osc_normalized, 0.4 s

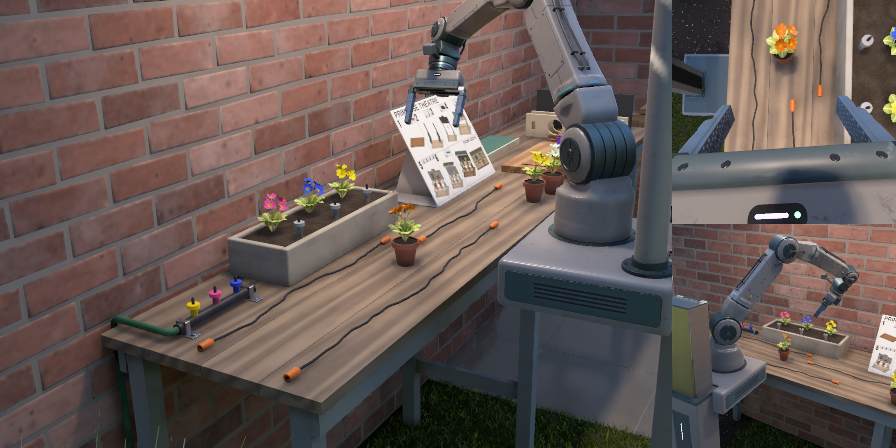R 506 -221 303, -5 53 -85, 100 9 0, 110. Base. Camera -313 1516 681, 51 -80 -31, -85 -52 -4

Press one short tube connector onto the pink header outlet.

[0.057, -0.034, -0.066, 0.173, 0.021, -0.165, -1.00, 0.000, 0.000, 0.000]
